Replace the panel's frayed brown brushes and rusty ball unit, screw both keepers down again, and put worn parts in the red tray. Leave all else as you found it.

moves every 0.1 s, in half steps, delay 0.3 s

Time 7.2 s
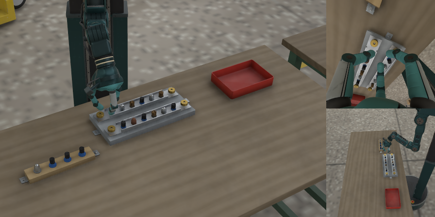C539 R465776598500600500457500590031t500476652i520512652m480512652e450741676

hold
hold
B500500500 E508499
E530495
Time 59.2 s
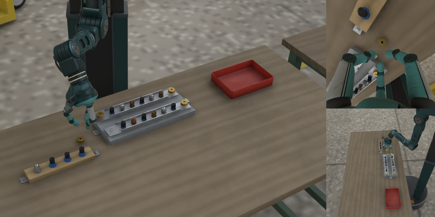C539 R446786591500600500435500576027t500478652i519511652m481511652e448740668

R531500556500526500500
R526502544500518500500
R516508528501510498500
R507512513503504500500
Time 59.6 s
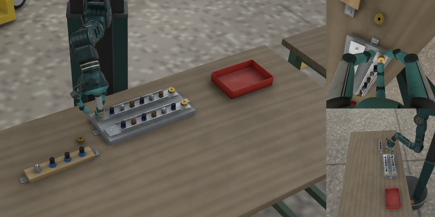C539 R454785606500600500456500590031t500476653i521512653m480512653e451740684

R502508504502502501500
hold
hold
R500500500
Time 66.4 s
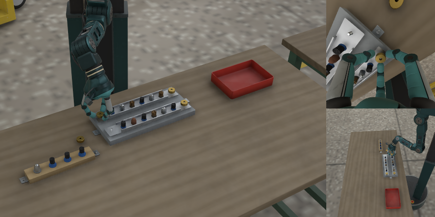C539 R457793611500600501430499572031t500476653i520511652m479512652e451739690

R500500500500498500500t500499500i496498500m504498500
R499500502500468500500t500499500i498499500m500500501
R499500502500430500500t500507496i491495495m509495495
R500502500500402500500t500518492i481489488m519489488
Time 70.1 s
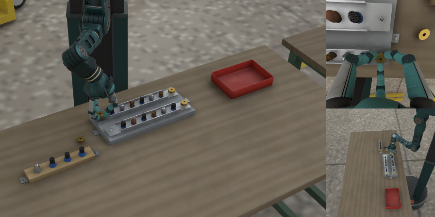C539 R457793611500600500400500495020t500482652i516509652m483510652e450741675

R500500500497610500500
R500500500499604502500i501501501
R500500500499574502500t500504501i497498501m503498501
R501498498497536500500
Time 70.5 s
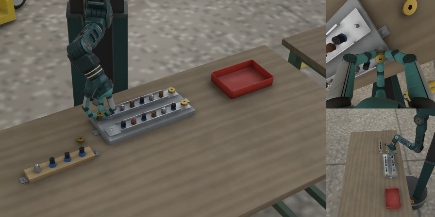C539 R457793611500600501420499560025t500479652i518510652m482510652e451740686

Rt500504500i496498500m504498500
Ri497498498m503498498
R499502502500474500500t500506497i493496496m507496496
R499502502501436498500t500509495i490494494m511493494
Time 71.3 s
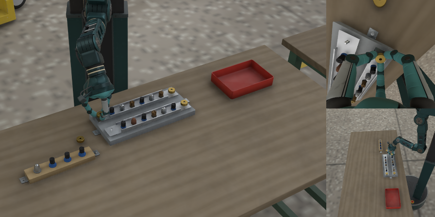C539 R457793611500600500444500583020t500482652i515509652m483510652e451739691

R498498499501402498500t500507497i491495496m509495496
R498498499501444498500t500501499i498499499m501499499
R498498499501498498500t500499500i501500500m499501500
R498498499502558501500t500499500i501501500m499501500
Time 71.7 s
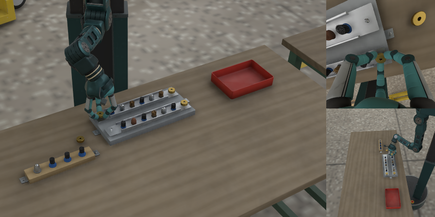C539 R457793611499600500402499518019t500483652i515509652m484509652e451740679

R499500502502598501500t500498500i502501500m499501500
R500500503500614500500t500498500i503502500m498501500
R500500503498612499500t500498500
R500500500499608502500t500498500i502501500
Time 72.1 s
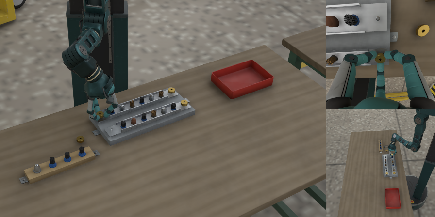C539 R457793611500600500401500512023t500480652i516509652m482510652e450741678

R500500500499596502500t500503500i499499501m502499500
R501498498497560500500t500505500i497498501m504498500
R501500498498524499500
Rt500504500i495497500m504498500
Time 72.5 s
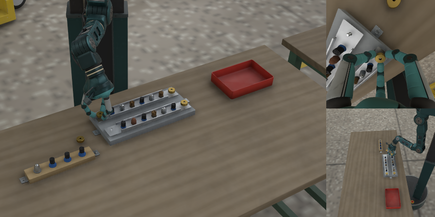C539 R457793611500600501440499580028t500478652i519511652m480511652e451739690

R500500500500492500500t500502499i496498498m504498498
R502500501500458500500t500507496i490494494m510494494
R502502501500422500500t500512494i484491490m516491491
R500500500500398500500t500510495i487493493m512493494
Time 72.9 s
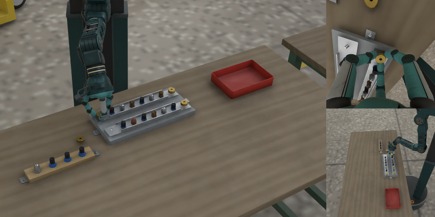C539 R457793611500600500464500593022t500482653i517510653m483510653e450739693

R500500500500390500500m511494495
R500500500500386500500t500511495i487492493m512493494
R500498500500386500500t500510495
R500498500501416498500t500505498i494496497m506497497
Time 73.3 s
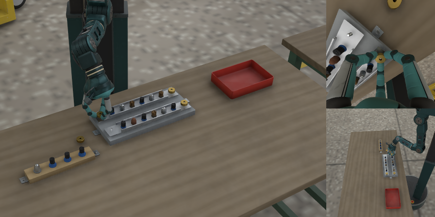C539 R457793611500600500425500566019t500483652i515509652m484509652e452739688

Rt500499500i501500500m499500500
R499500502500524500500
R499500502502576501500t500498500i502501500m499501500
R499500502502606501500t500498500i502501500m499501500
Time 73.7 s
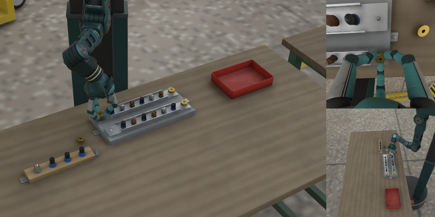C539 R457793611500600500400500497019t500483652i515509652m484509652e450741676

R500500500500616500500t500497500i503502500m498501500
R500500500497612500500i502501500
R500500500499604502500i502501500
R500498500499582502500t500504500i496498500m504498500
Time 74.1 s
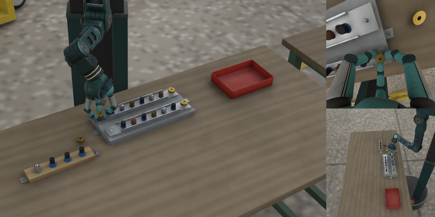C539 R457793611500600501408499538024t500480652i517510652m482510652e451740682

R501498498497542500500
R502500501498512499500t500504500
R500500500500502500500t500499500i496498500m499500500
R500502500502484501500t500504498i495497497m506497497
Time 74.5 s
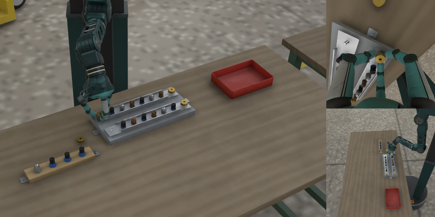C539 R457793611500600501457499590027t500478652i519511652m481511652e450739692

R500502500500444500500t500509496i490494494m511493494
R500500500500412500500t500506497i494497496m508495496
R500500500500394500500t500507497i493496496m509495496
R500500500501386498500t500508497i491495496m510494496
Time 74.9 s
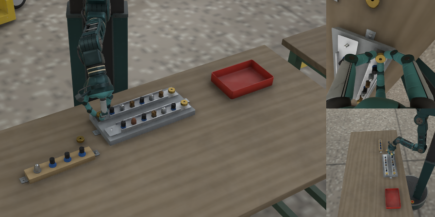C539 R457793611500600500458500591022t500480652i515509653m483510652e450739693

R498500499501384498500t500509496i489494494m511493494
R498498499501394498500t500507497i492495496m508495496
R498498499501436498500t500502499i498499499m502499499
R498498499500488500500t500499500i501500500m499500500
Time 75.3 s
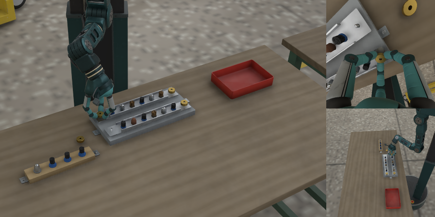C539 R457793611499600500414499551020t500482652i515509652m484509652e451740683

R500500500502548501500t500498500i502501500m499501500
R500500500502592501500t500498500i502501500m499501500
R499500502500612500500t500498500i502501500m498501500
R500500503500614500500i502501500
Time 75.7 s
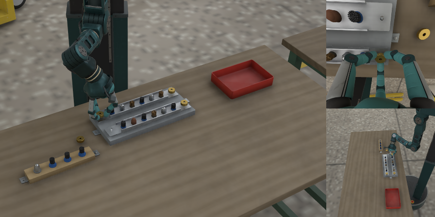C539 R457793611500600500400500496021t500481652i516509652m483510652e450741675

R502500501499608502500i502501500
R500500500499602502500t500501500i500500501m501499500
R501498498497568500500t500504500i497498500m504498500
R501498498497530500500i497498500
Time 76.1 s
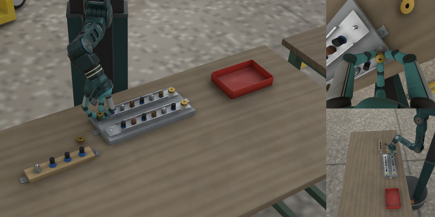C539 R457793611500600501423499564026t500478652i518510652m481511652e452740687

Rt500504500i496498500m504498500
Ri499500500m501500500
Rt500504498i494497497m507496497
Rt500508496i488493494m513493493
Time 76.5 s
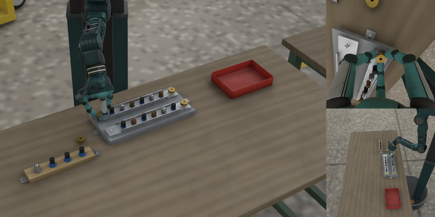C539 R457793611500600500463500593023t500481652i517510652m482510653e450739693

R500502500501498498500
R500500500501468498500
R500500500500430500500i490494495
R500500500500402500500
R500500500500390500500t500508496i489494494
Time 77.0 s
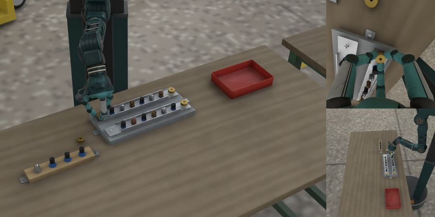C539 R457793611500600500463500593019t500483652i516509652m484509652e450739693

R500500500500386500500t500509496i487493493m513492493
R500500500501384498500t500510495i486492492m515491492
R500500500501408498500t500505498i493496497m508496497
R500500500501452498500t500499500i500500501m500500501
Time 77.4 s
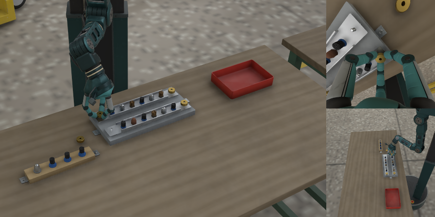C539 R457793611499600500416499554019t500483652i515509652m484509652e452740685

R499500502500512500500i501501500m499500500
R499500502500568500500t500498500i502501500m499501500
R499500502500602500500t500498500i502501499m498501499
R500500500500614500500t500498500i503501500
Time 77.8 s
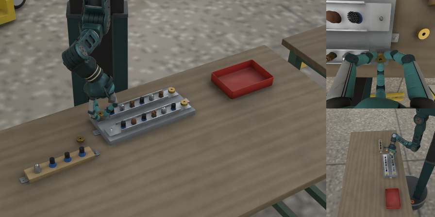C539 R457793611500600500400500494020t500482652i516509652m483510653e450741675

R500500500500612500500t500498500
R500500500499606502500i502501500m499501500
R500500500499590502500t500503500i497498500m503498500
R501498498497552500500t500504500
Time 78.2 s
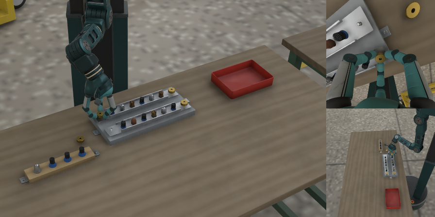C539 R457793611500600501416500554025t500479652i518510652m482511652e452740685

Rt500504500m504498500
R502500501500502500500t500499500i496498500m499500500
R500500500500488500500t500502499i498499499m502499499
R500500500500452500500t500507497i493496496m509495496
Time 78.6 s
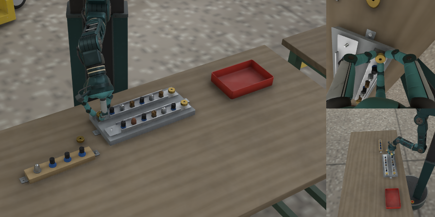C539 R457793611500600501460499592025t500479652i518510652m482511652e450739693

R500500500500418500500t500508497i492495496m510494496
R500500500500396500500t500509497i491495496m511494495
R500500500501388498500t500510496i490494495m511493494
R500500500501384498500t500511495i488493493m513492493
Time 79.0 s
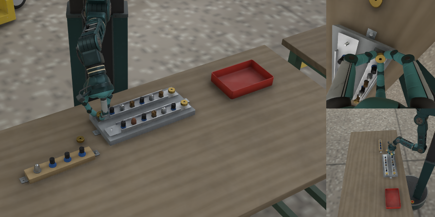C539 R457793611500600500450500587021t500481652i515509652m483510652e451739692

R498500499501390498500t500509496i489494494m511494494
R498500499500426500500t500503499i496498498m504498498
R498500499500472500500t500499500i501500500m499500500
R500500500502534501500t500499500i501501500m499501500
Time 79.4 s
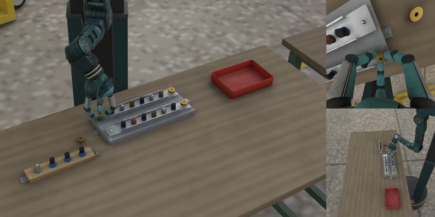C539 R457793611500600500404500527019t500482652i515509652m484509652e451740681

R500500500502586501500t500498500i502501500m499501500
R500500500500610500500t500498500i502501500m498501500
R499500502500614500500t500497500i503502500m498501500
R499500502500610500500m498501500
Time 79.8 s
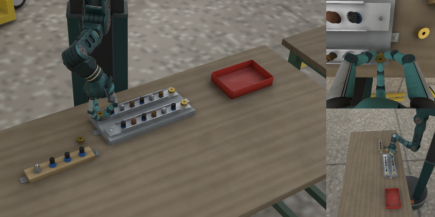C539 R457793611500600500400500504022t500480652i516509652m483510652e450741676

R502500501499606502500t500501500i501500501m500500501
R501498498497578500500t500505500i497498501m504498500
R501498498497538500500
Rt500505500i495497500m505497500
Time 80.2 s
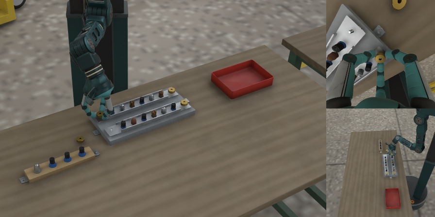C539 R457793611500600502433499574028t500477652i519511652m481511652e451739689

R500500500500498500500t500502499i497498498m503498498
R500502500500472500500t500505497i493496496m507496496
R500502500500432500500t500508496i489494494m511493494
R500500500500402500500t500509496i488493494m512493494
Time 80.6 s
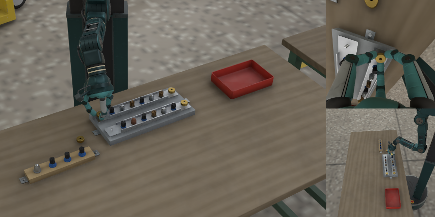C539 R457793611500600500463500593022t500482653i517510653m483510653e450739693

R500500500500390500500t500510496i488493494m512493494
R500500500500386500500t500511495i486492493m513492493
R500500500500384500500t500512495i485491492m515491492
R500498500501404498500t500507497i492495496m508495496
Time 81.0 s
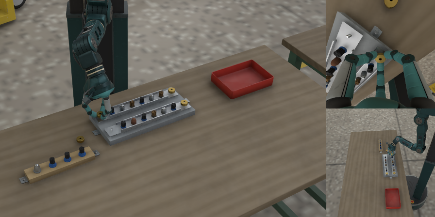C539 R457793611500600500429499570019t500482652i516509652m484509652e451739689

R500498500501450498500t500501500i499500500m501500500
R500500500501508498500t500499500i501501500m499500500
R500500500500564500500t500498500i502501500m499501500
R499500502502602501500t500498500i502501500m499501500
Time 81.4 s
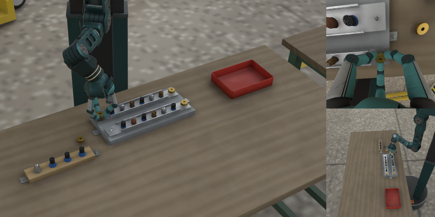C539 R457793611500600500400500500019t500483652i515509652m484509652e450741676

R499500502500614500500t500497500i503501500m498501500
R500500500499612502500
R500500500499606502500t500498499m499501499
R501498498499592502500t500504500i497498500m503498500
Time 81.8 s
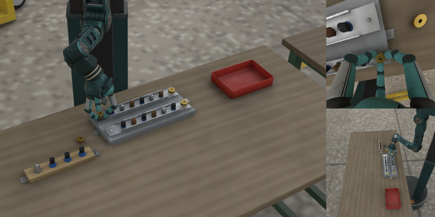C539 R457793611500600500403500523023t500480652i517510652m482510653e451740681

R501498498497556500500i496498500m504498500
Ri496498500
Rt500502500i496498500m499500500
R500502500500492500500t500504498i496498498m505497498
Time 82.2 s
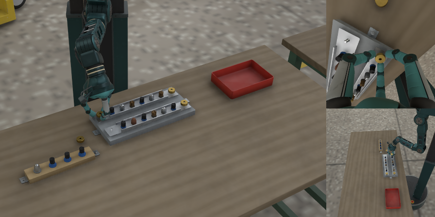C539 R457793611500600501454499589027t500478652i519511652m481511652e450739692

R500502500500456500500t500507496i492495495m510494495
R502500501501420498500t500509496i489494494m513493494
R500500500501398498500t500509496i489494494m512493494
R500500500500388500500t500510495i487493493m513492493
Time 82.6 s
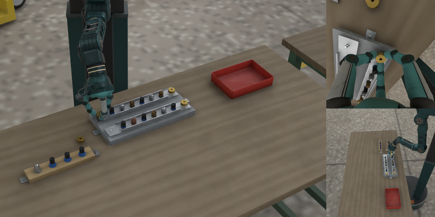C539 R457793611500600500461500592022t500481653i516509653m482510653e450739693

R500500500500386500500t500511495i486492492m514492492
R498500499500388500500t500510495i487493493m513492493
R498498499501422498500t500504499i494497498m505497498
Rt500499500i501500500m499500500
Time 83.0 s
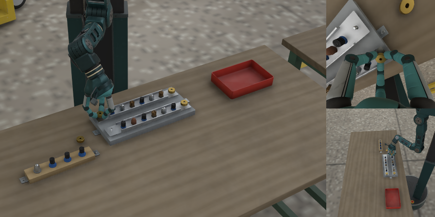C539 R457793611500600500412500548019t500482652i515509652m484509652e451740684

R498500499500528500500t500499500m499501500
R497500500500580500500t500498500i502501500m499501500
R499500502502610501500t500498500i502501500m499501500
R500500503502616501500t500497500i503502500m498501500
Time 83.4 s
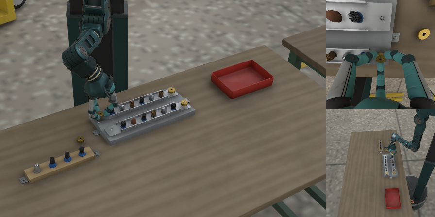C539 R457793611500600500400500494021t500482652i516509652m483510652e450741675

R502500501499610502500
R500500500499604502500i502501500m498501500
R501500498497580500500t500505500i497498500m504498500
R501500498497542500500t500505500
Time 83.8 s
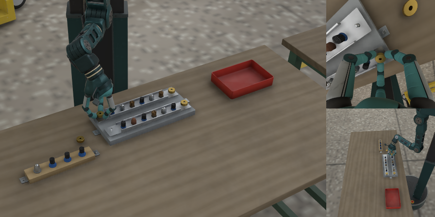C539 R457793611500600502419499559026t500479652i518510652m481511652e451740686

hold
Rt500502500i500500501m501500500
Rt500504498i494497497m507496497
Rt500509495i488493493m513493493
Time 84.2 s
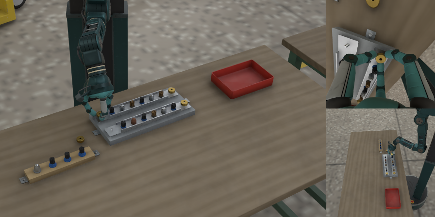C539 R457793611500600500462500593023t500481652i517510652m482510653e450739693

R500500500t500512494i484491490m517490490
R500498500500478500500i485491492m516491491
R500498500500440500500
R500498500500410500500
R500498500500394500500
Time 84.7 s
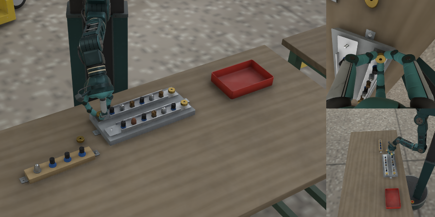C539 R457793611500600500463500593019t500483652i516509651m484509652e450739693

R500498500501386498500
R500498500501384498500
R500498500501398498500t500508497i490494495m510494495
R500498500501440498500t500502499i498499499m502499499
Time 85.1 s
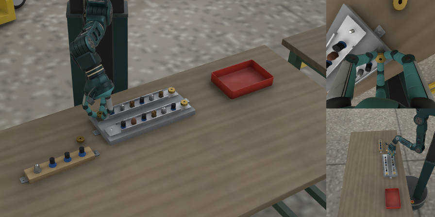C539 R457793611499600500419499559019t500483652i515509652m485509652e452740687

R500498500500492500500t500499500i501500500m499500500
R500498500500552500500t500499500i501501500m499500500
R499500502500594500500t500498500i502501500m499501500
R499500502500612500500t500498500i502501500
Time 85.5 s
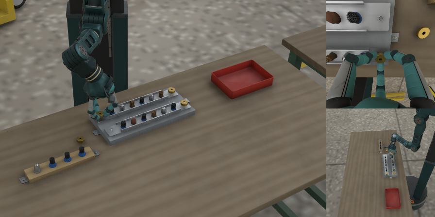C539 R457793611500600500400500497019t500482652i515509652m484509652e450741675

R500500500499614502500t500498499i502501500m499501499
R500500500499608502500t500498499
R500500500500598500500t500501500i499499500m502499500
R500498500498562499500t500503501i497498501m503498501
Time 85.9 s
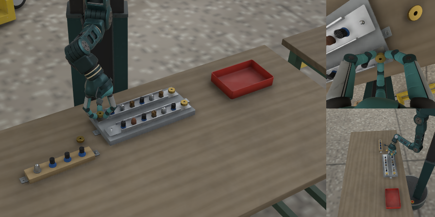C539 R457793611500600501408500539024t500480652i517510652m482510652e451740684

R503500500497524500500t500503501
Rt500504500i496498500m499501500
R500500500500496500500t500501499m503498498
R500500500503464500500t500505498i493496496m508495496
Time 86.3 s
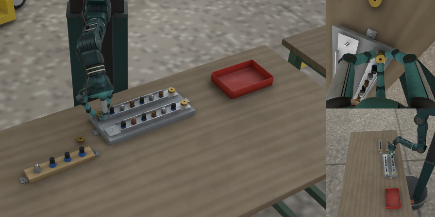C539 R457793611501600501460500592024t500479652i518510652m482510653e450739693

R500500500502424501500t500508496i489494494m512493494
R500500500500396500500t500509496i489494494
R500500500498388499500t500509495i488493493m512493494
R498500499500384497500t500510495i487492492m513492493
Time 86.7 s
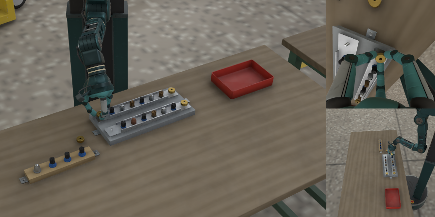C539 R457793611500600501453500588021t500481652i516509653m483510652e450739692

R498500499501386498500
R498498499500418500500t500504498i494496497m506497497
Rt500499500i500500501m499500500
R500498500502526501500i501501500
